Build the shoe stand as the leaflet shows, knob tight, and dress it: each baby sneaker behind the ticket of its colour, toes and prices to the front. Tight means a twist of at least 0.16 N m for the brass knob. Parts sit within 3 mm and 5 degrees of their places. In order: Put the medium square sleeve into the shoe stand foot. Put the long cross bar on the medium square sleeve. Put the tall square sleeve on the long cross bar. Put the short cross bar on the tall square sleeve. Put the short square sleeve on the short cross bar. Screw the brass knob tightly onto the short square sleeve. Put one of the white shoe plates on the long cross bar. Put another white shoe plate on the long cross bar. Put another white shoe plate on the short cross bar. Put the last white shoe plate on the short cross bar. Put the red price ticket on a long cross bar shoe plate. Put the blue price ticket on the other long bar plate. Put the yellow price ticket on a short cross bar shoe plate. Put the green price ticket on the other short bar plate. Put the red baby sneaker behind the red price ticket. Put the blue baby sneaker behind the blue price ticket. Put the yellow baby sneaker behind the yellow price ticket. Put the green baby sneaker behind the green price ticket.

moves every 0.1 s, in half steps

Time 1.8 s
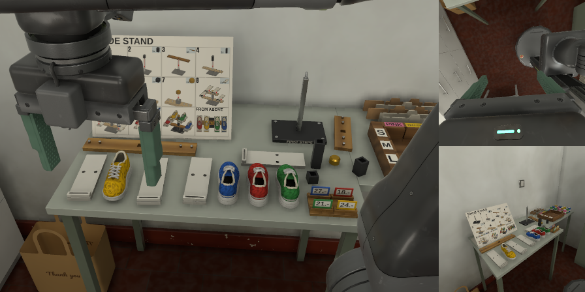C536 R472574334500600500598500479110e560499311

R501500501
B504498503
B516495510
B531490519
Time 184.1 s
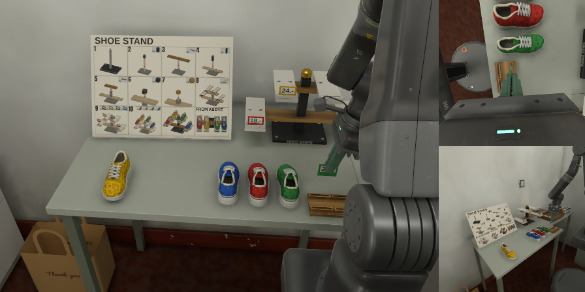C536 R569650429475597502508500600002e567510391

R517440576
R516440574
R517440573
R520440573
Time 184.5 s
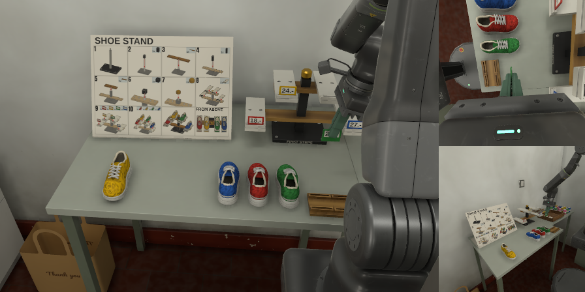C536 R572637446475597502508500600002e568508388

R518440574
R517440573
R514442570
R514450562
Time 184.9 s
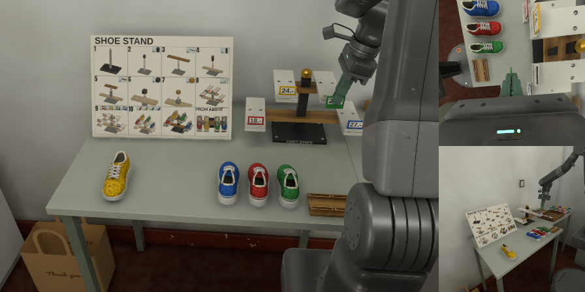C536 R576624462475597502508500600002e569509390

R513462550
R508484532
R503504514
R500508503
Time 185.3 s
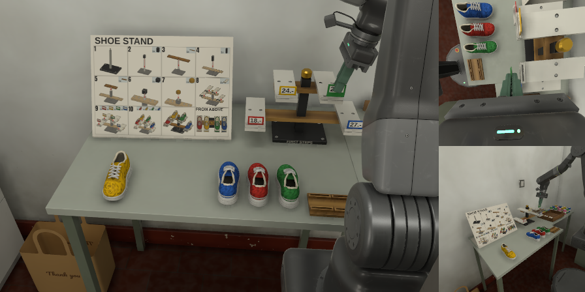C536 R578622468475597502508500600002e570511394

hold
hold
hold
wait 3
R500500511500500506500
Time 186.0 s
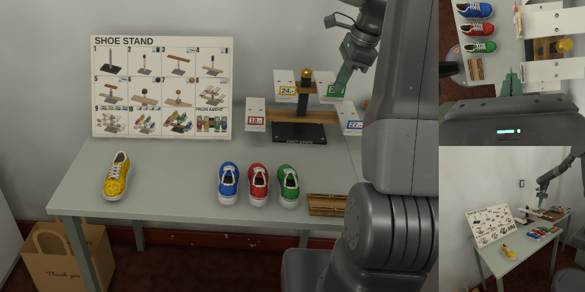C536 R577622469474597502508500600002e570511394

R501500525500498511500
R503506530501498514500
R501510525502500513500
R501512514
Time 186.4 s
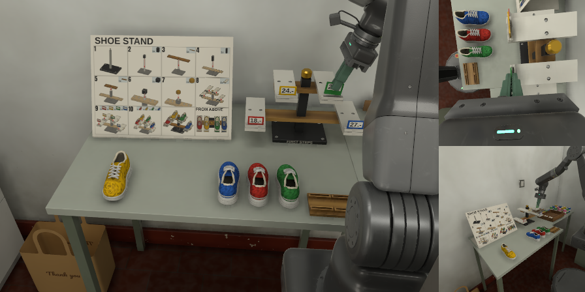C536 R578624475465594502507500600002e573515400

R500510503
R501508499501500501500
R503506500
R503506500500500497500
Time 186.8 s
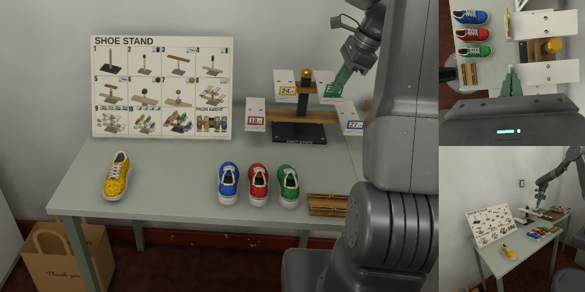C536 R578626475465594503507500600002e574516402

R501504499500500492500
R499504499500500489500
R496504499500500489500
R497506497500500492500
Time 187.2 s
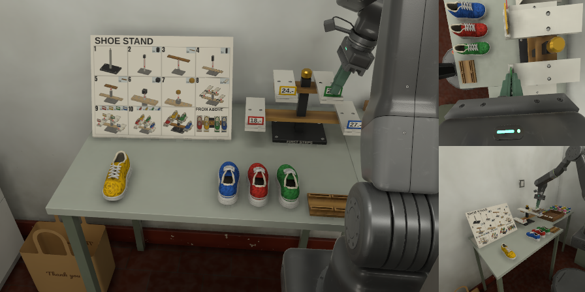C536 R578627475472596502507500600002e572516402

R500504497498500493500
R499502499
R499500499
hold
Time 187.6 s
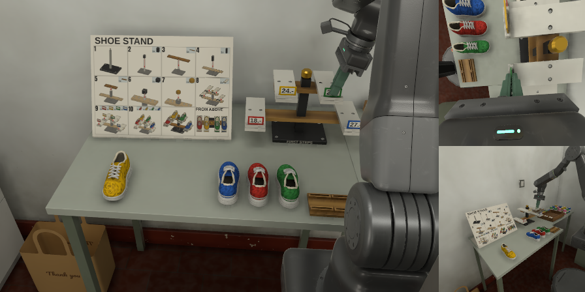C536 R578628475474597502507500600002e571516402

hold
hold
R500498497500500500510
hold
hold
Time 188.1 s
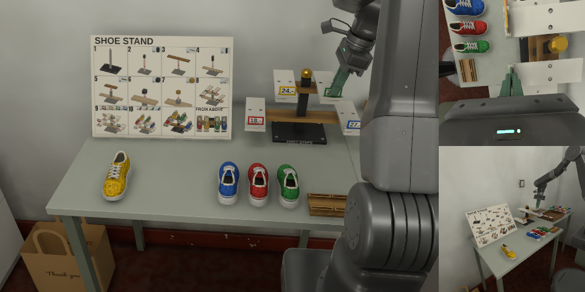C536 R578627475474597501507500600012e571516402

R499500499
hold
hold
R501490499
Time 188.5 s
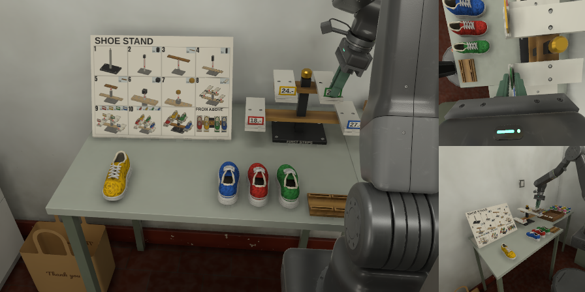C536 R578628475474597501507501600012e571516402

R501472499
R494454495501504499540
R484440485500514497540
R466454472498530496540
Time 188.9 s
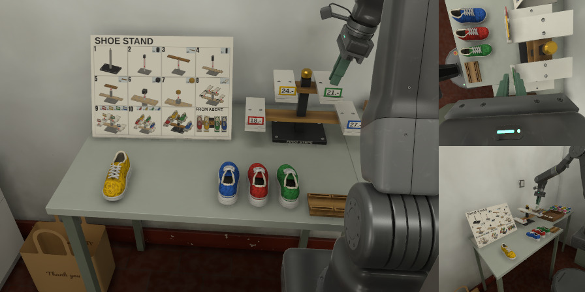C536 R576617473476597504515500599012e570512396

R447494457498550493540
R433528446498562490540
R428540442495566490530
R430540440494568492500
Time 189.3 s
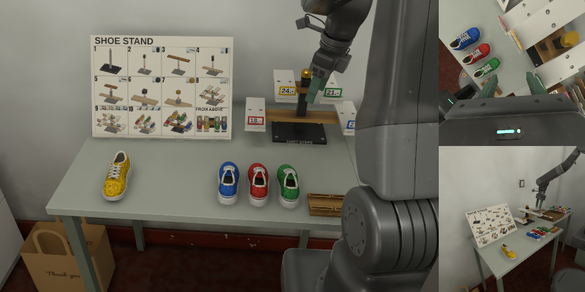C536 R561623462486599510558500581063e562507385

R431542442491568492500
R430542440490566493500
R430542440491566495500
R431542439490568496500
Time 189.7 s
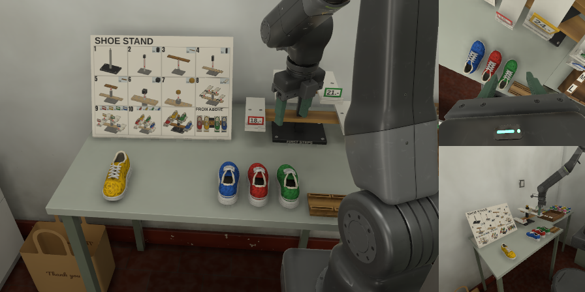C536 R546633449497600508590499543063e554506381

R430544438489568498500
R436550443490562499500
R444560451492552500500
R460568463493540502500
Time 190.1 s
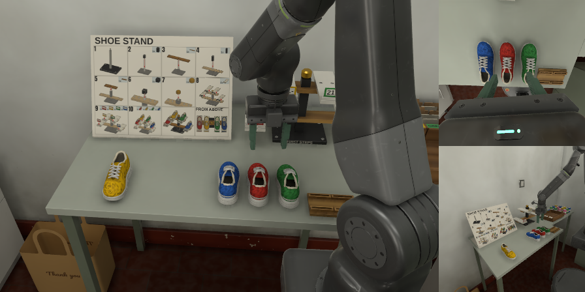C536 R534643438501600502600499505063e544509384

R475570477496526502500
R487560488497514500500
R494542495
R500522497
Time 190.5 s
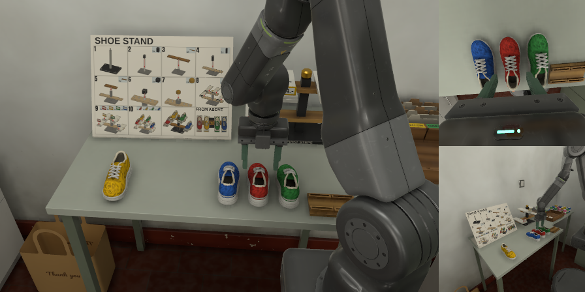C536 R530657435501600500600499492063e536515393

hold
hold
hold
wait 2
R501518499501500501500
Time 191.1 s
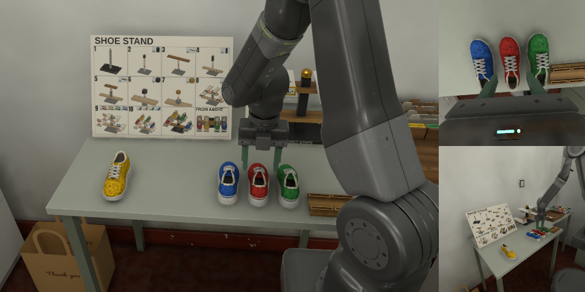C536 R530657435501600500600499492063e536516394

R500538500
R500548500
R501550499
R503540497
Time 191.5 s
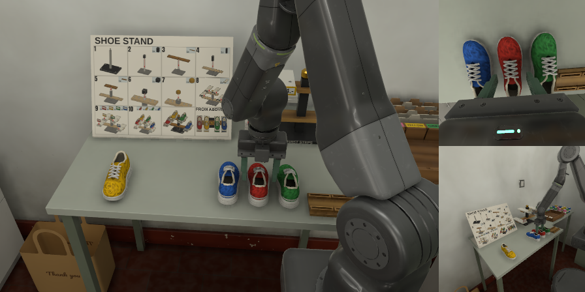C536 R530667435500600500600500492063e531522401

R501524499
R501510499501500501500
hold
hold
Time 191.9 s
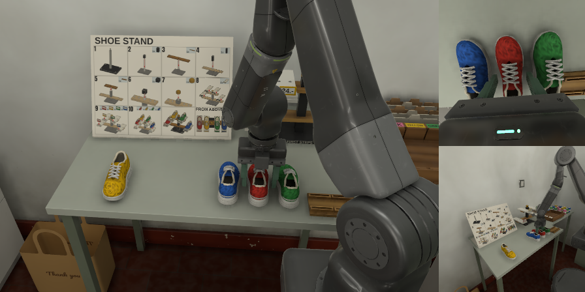C536 R530671435500600500600500492063e530525404

R501498499500500500496
hold
hold
hold
R501498499500500500496
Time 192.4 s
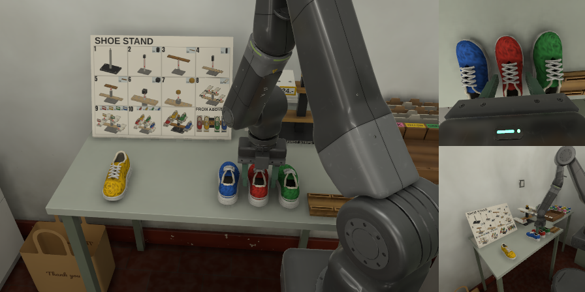C536 R530671435500600500600500492059e530525404

hold
R500500500500500500496
hold
R501498499500500500496
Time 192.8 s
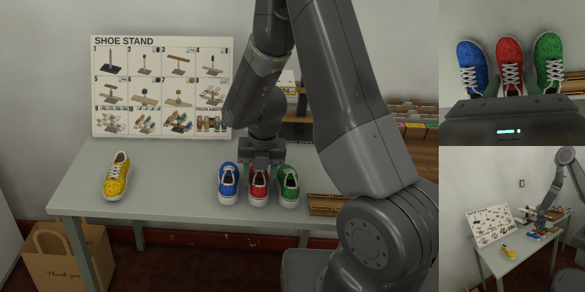C536 R529671435500600500600500492051e530525404

hold
R503498497501500501496
hold
R501500499500500500496
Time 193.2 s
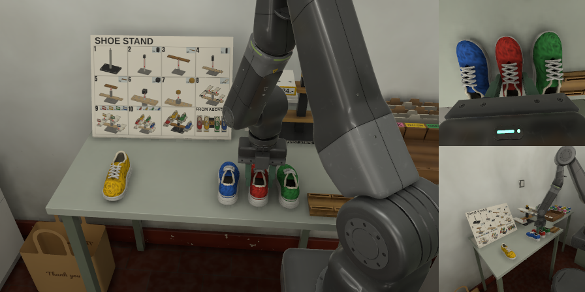C536 R530670435500600501600500492043e530524404

hold
hold
R500500497500500500496
R500498497500500500496
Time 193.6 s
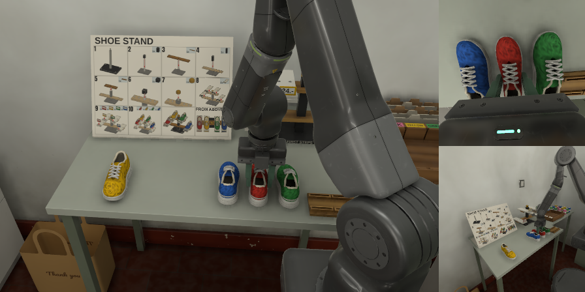C536 R530671435500600500600500492041e530525404

R501498499500500500506
R501500499500500500506
R501496499
R501482499501500501506
R501462499
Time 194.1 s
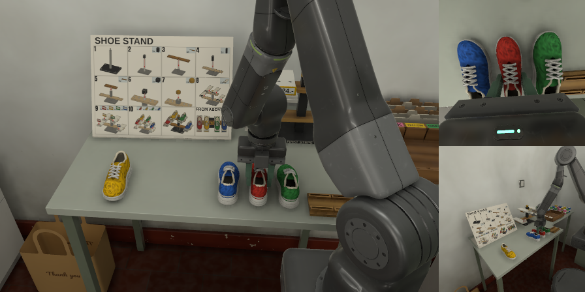C536 R529669435500600501600500492039e530523403

R500432497
R500406497500500500506
R501392499
R503392500500498500500
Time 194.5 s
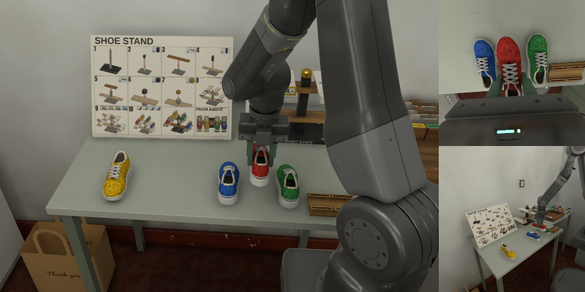C536 R529650435500600501600500492039e539512388

R502392507500490500500
R501396517500476500500
R501408531499458499500
R503424544499442499500
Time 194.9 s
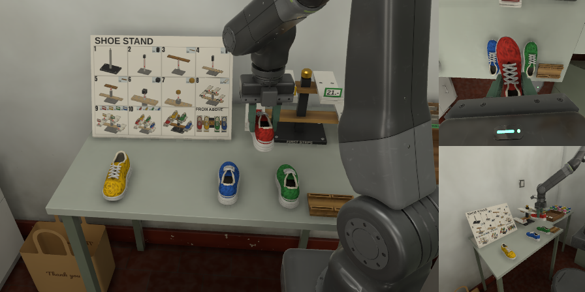C536 R530628439500600501599500511038e548505375

R502444551500434500500
R503460552500434500500
R502472551500432500500
R503478549500432500500
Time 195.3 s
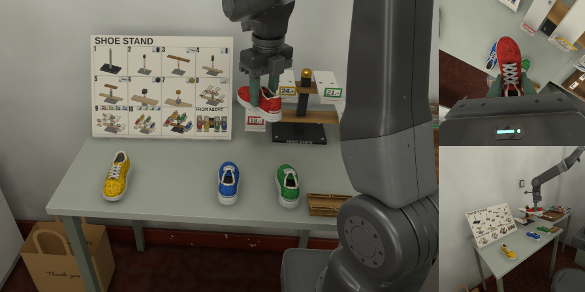C536 R530618450499600499582501558038e549506378

R503482549503432500500
R503486549503432500500
R502488551500432500500
R502488551500432500500
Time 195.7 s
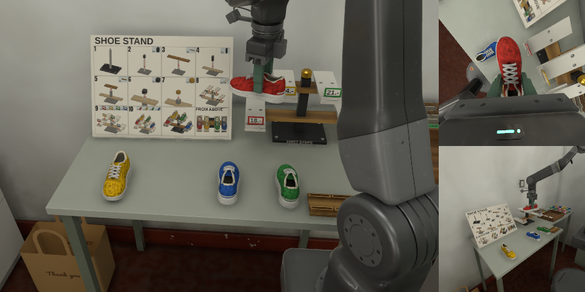C536 R530615462500600499542501591038e548509385

R503488549500434500500
R505488548503434500500
R503488549503432500500
R503488549500432500500
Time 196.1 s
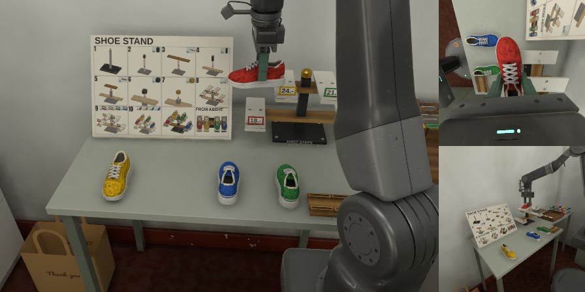C536 R531613473500600500492500600038e546512392

R503488549500432500500
R503486549501432501500
R502486548501432501500
R503488549501432499500
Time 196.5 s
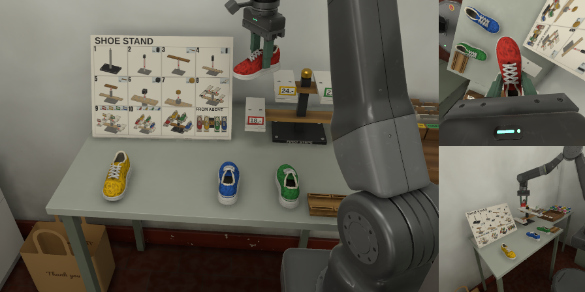C536 R531611483500600499449501586038e545517400

R503492549501432499500
R503496549501432501500
R503506549501434501500
R503516547500434500500
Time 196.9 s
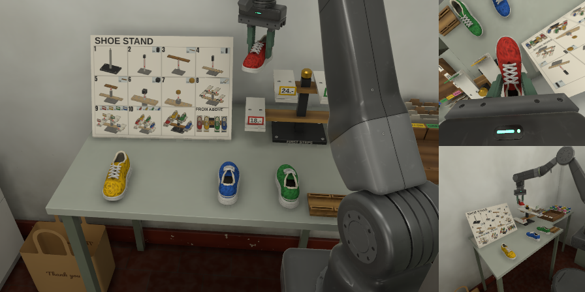C536 R531610496500600499410500544038e544523409

R503538541500440500500
R503556535501452501500
R502568521501470501500
R502572507503488500500
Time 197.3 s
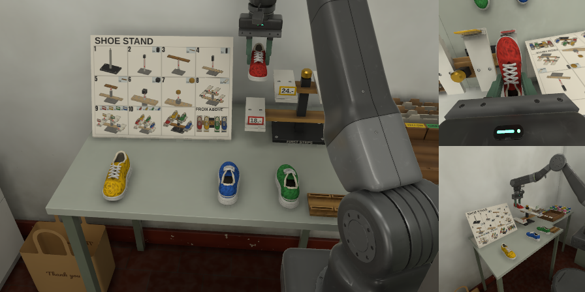C536 R531622504500600499400500509038e542531418

R501574499
R500574497500500500500
R500572497
R501568499
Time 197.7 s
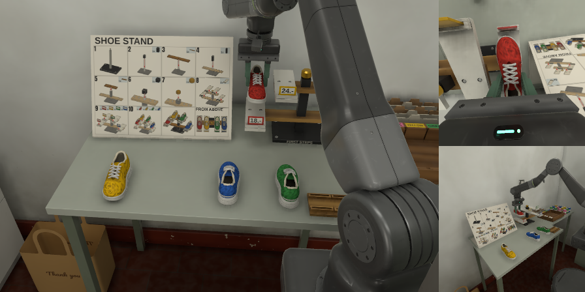C536 R531639504500600499400500508038e541537422

R501550499
R503530497
R503512497
R501502499
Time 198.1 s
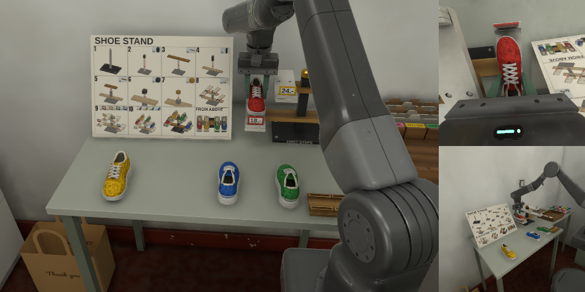C536 R532647504500600500400500508038e540540425

hold
hold
hold
R500506497
R501514496501502501500
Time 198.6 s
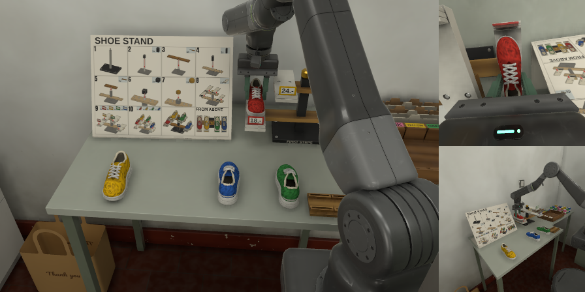C536 R531648504500600500400500508038e540541425

R501514496
R501508499
R501506499
R501504499
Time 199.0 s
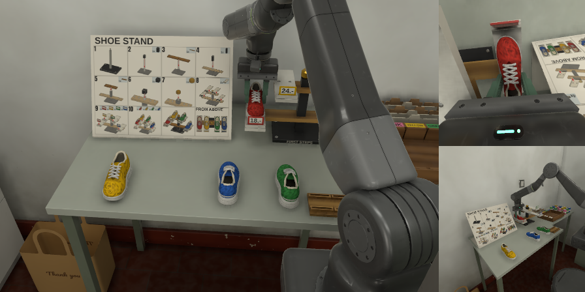C536 R531651504500600500400500509038e540542426

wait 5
R501498499500500500517
hold
hold
hold
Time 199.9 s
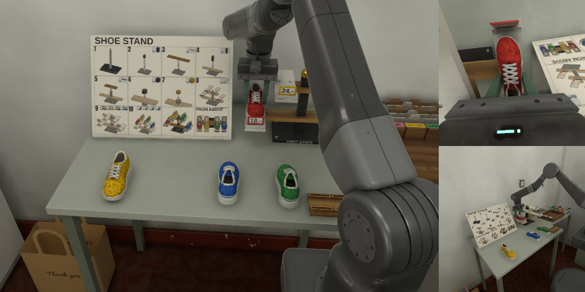C536 R531651504500600500400500509053e540542426

hold
hold
R500490497
R500476497
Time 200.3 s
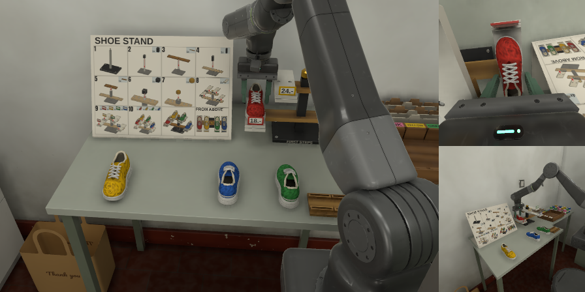C536 R531649504500600500400500509055e540541426

R501460499
R501448499
R501438493
R498426485
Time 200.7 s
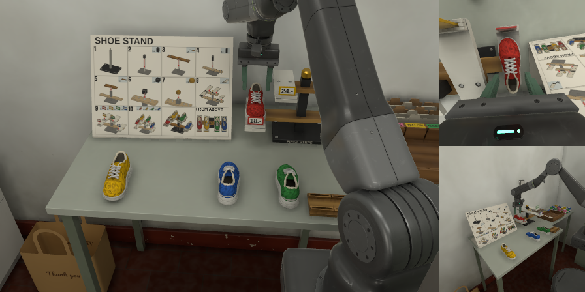C536 R531638503500600500400500509055e541537422

R489438462500500500512
R481468433
R476500415
R473520409
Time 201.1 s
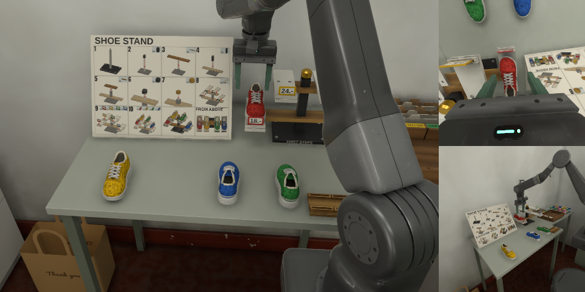C536 R527633488500600501400500509067e540527411

R473532409
R474534410
R474534410
R474534410
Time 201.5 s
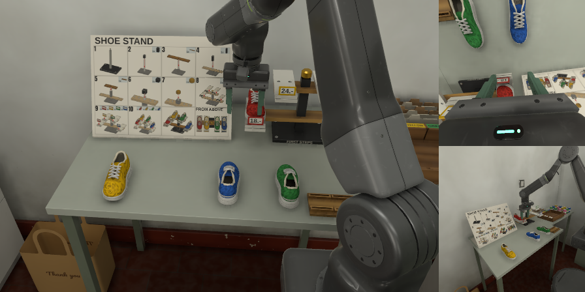C536 R520641469500600500400500509067e537521402

R474534410
R474534410
R474534410
R474532410
